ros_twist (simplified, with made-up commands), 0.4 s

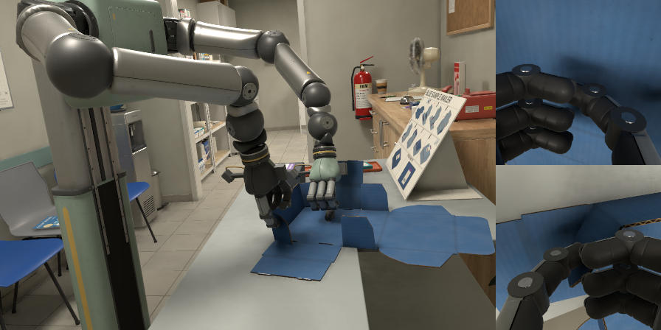R 526 -147 64, 12 20 -97, 5 98 21, 0, tips 0 -1 146, 23 11 108, 0 11 108, -23 11 108. L 608 27 12, 9 -35 -93, 11 94 -34, 0, tips 0 -7 141, 23 -12 108, 0 -11 108, -23 -11 108. Base. Camera 826 -963 393, -38 90 -22, 92 37 -10

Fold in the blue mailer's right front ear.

right_twist: {linear: {x: 0.027, y: 0.111, z: 0.004}, angular: {x: 0.19, y: -0.01, z: 0.03}}
right_gripper: {position: 0.000}
right_thumb: {thumb_x: 0.000, thumb_y: 0.001, thumb_z: -0.002}
right_index: {index_x: 0.000, index_y: 0.000, index_z: 0.000}
right_middle: {middle_x: 0.000, middle_y: 0.000, middle_z: 0.000}
right_ring: {ring_x: 0.000, ring_y: 0.000, ring_z: 0.000}
left_twist: {linear: {x: -0.001, y: 0.000, z: 0.001}, angular: {x: 0.00, y: 0.00, z: 0.00}}
left_gripper: {position: 0.001}
left_thumb: {thumb_x: 0.000, thumb_y: 0.014, thumb_z: 0.006}
left_index: {index_x: 0.000, index_y: 0.000, index_z: 0.000}
left_middle: {middle_x: 0.000, middle_y: 0.000, middle_z: 0.000}
left_ring: {ring_x: 0.000, ring_y: 0.000, ring_z: 0.000}
cmd_vel: {linear: {x: 0.000, y: 0.000}, angular: {z: 0.000}}
